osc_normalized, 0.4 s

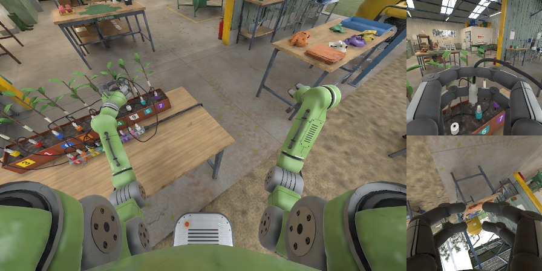R 645 -472 1082, 74 -36 -57, 63 65 41, 24, tips 18 -20 131, 18 20 130, -18 20 131, -18 -20 131. L 703 410 1117, 100 5 7, 5 -100 -3, 0, tips 18 6 130, 18 -5 130, -18 -12 130, -18 10 127. Base. Head 0 55. Camera 106 1 1520, 57 0 -82, 0 -100 0

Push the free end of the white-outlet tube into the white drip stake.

[0.000, 0.000, 0.000, 0.000, 0.000, 0.000, 0.63, 0.000, 0.000, 0.000, 0.000, 0.000, 0.000, 0.000, 0.000, 0.000, 0.000, 0.000, 0.000, 0.000, 0.000, 0.000, 0.000, 0.000, 0.000, 1.00, 0.000, 0.000, 0.000, 0.000, 0.000, 0.000, 0.000, 0.000, 0.000, 0.000, 0.000, 0.000, 0.000, 0.000, 0.001, 0.000, 0.000]
